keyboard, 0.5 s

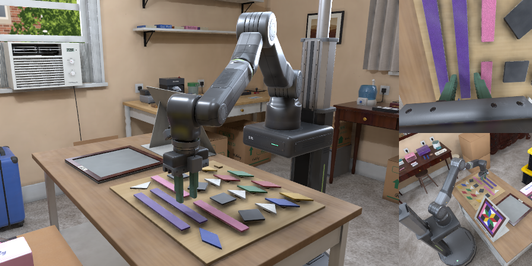R -32 369 797, 0 100 1, 77 -1 64, 33. Base. Camera 428, 0 25 97, 100 0 0

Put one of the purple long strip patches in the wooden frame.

> f9 s4 e1
